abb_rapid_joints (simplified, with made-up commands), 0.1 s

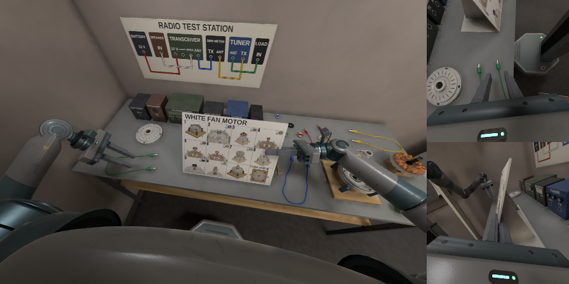R joints 29 58 -48 103 -37 59 -63, 477 -167 155, -8 98 -15, 86 -1 -50, 3. L joints -18 53 26 120 -91 95 -61, 374 429 94, 11 -50 -86, -98 -21 0, 37. Torso joints 748. Base. Camera 126 12 664, 58 9 -81, 15 -99 0
T_ROB_R: MoveAbsJ [28.7,57.8,-48.2,102.5,-36.8,59.0,-62.7], v10, fine, tool0;
T_ROB_R: g_MoveTo 2.7;
T_ROB_L: MoveAbsJ [-18.3,53.2,25.9,120.2,-91.2,95.3,-61.1], v10, fine, tool0;
T_ROB_L: g_MoveTo 37.2;
Set_torso [748.0];
Set_base [0.0,0.0,0.0];

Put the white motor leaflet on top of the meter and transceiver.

T_ROB_R: MoveAbsJ [31.2,60.1,-47.1,106.8,-35.9,57.6,-57.9], v200, fine, tool0;
T_ROB_R: g_MoveTo 0.4;
T_ROB_L: MoveAbsJ [-18.3,53.2,26.0,120.2,-91.2,95.3,-61.1], v10, fine, tool0;
Set_base [0.1,0.0,0.0];
